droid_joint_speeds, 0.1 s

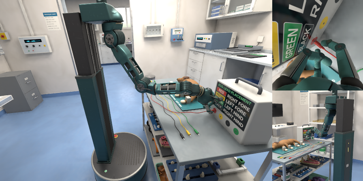R joints 22 27 74 -138 39 -39, 676 -141 62, 52 11 -85, -85 0 -52, 29, tips 0 29 106, 17 10 153, -17 10 153. Torso joints 622. Base. Camera 266 -830 518, -8 91 -42, 100 6 -5

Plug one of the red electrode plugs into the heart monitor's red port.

[0.05, -0.27, 0.16, 0.29, -0.14, -0.30, 0.80, 0.000, 0.000, 0.000, 0.000, 0.000, 0.000, 0.000, 0.000, 0.000, -0.001, 0.000, 0.000, 0.00]
